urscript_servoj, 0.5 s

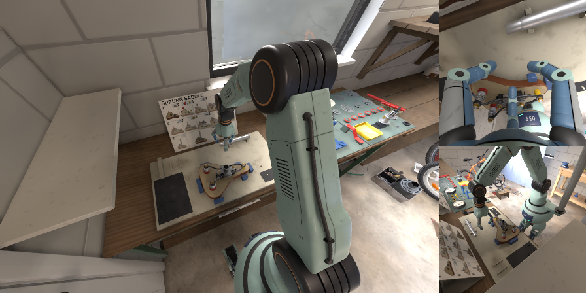R joints 3 28 99 1 46 132, 497 -23 125, 0 0 -100, -71 -70 0, 60, tips 0 -40 146, 32 19 147, -32 19 147. Torso joints 283. Base. Head -22 51. Camera 43 182 709, 59 -23 -77, -37 -93 0
servoj([0.0476, 0.4924, 1.7270, 0.0137, 0.7981, 2.3097])
rq_move(148)
set_thumb([0.000, -0.040, 0.146])
set_index([0.032, 0.019, 0.147])
set_middle([-0.032, 0.019, 0.147])
set_torso([0.283])
set_base([0.000, 0.000, 0.0000])
set_head([-0.3761, 0.8860])

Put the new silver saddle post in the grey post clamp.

servoj([0.1594, 0.6101, 1.5361, 0.0212, 0.8694, 2.5580])
rq_move(178)
set_thumb([0.000, -0.036, 0.147])
set_index([0.031, 0.018, 0.147])
set_middle([-0.031, 0.018, 0.147])
set_head([-0.3747, 0.8864])
